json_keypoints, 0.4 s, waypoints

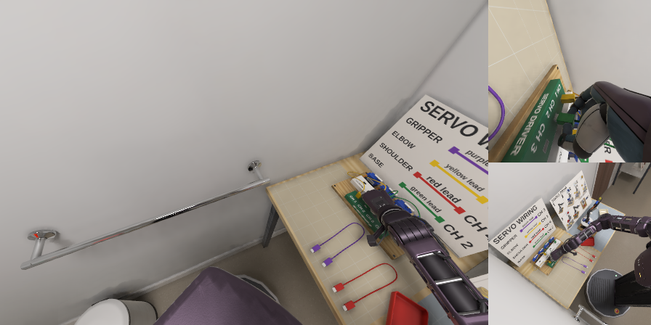R 599 -80 867, 57 -16 -81, 47 87 15, 4, tips 13 27 90, 15 48 92, 5 38 52, -9 36 47, -18 35 42. Base. Camera 107 49 1431, 46 43 -78, 67 -74 0
{"arm": {"points": [531.4, -61.1, 964.4, 593.8, -90.8, 865.6, 605.0, -69.8, 869.3], "thumb": [13.4, 26.7, 90.0], "index": [15.2, 48.4, 92.3], "middle": [5.1, 38.2, 52.4], "ring": [-8.8, 35.9, 46.6], "little": [-18.3, 35.0, 42.4]}, "base": [0.0, 0.0, 0.000]}

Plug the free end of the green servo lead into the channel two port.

{"arm": {"points": [529.1, -59.6, 960.8, 591.6, -88.5, 862.1, 600.9, -71.1, 864.9], "thumb": [15.6, 36.6, 86.0], "index": [17.6, 37.3, 86.3], "middle": [5.2, 38.2, 52.3], "ring": [-8.5, 35.7, 46.8], "little": [-17.9, 35.0, 42.4]}, "base": [-0.1, 0.0, 0.000]}
